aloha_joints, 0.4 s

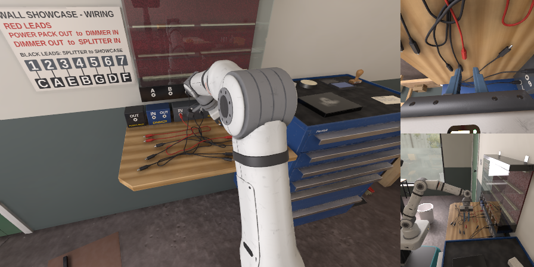R joints -9 23 89 -36 75 106, 614 -40 70, 5 -57 -82, 100 8 0, 23. Torso joints 283. Base. Camera 12 140 480, 80 -9 -59, -11 -99 0
[-0.160, 0.404, 1.548, -0.635, 1.304, 1.855, 0.21, 0.283, 0.000, 0.000, 0.000]

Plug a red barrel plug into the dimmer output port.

[-0.156, 0.439, 1.539, -0.624, 1.329, 1.941, 0.21, 0.283, 0.000, 0.000, 0.000]
